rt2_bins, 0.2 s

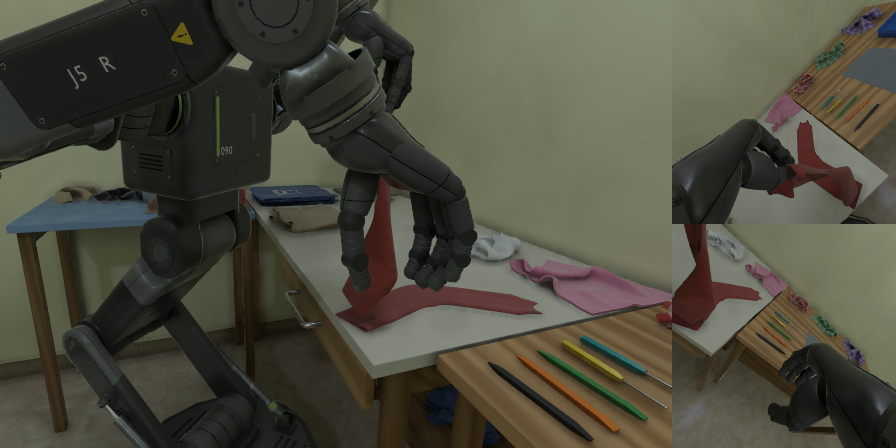R 488 -357 1013, 0 0 -100, 70 71 0, 40, tips 15 20 124, 21 74 125, 4 74 126, -13 75 122, -28 77 109. L 396 -58 1165, 0 0 -100, -87 -50 0, 0, tips 12 -38 125, 21 -52 126, 5 -53 126, -13 -47 122, -28 -49 110. Base. Camera 553 -667 1139, -34 90 -26, 93 36 4

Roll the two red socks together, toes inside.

0 128 128 128 128 128 128 150 128 128 128 128 128 128 128 128 128 128 128 128 128 128 128 128 128 128 128 128 128 255 128 128 128 128 128 128 128 128 128 128 128 128 128 128 128 128 128 128
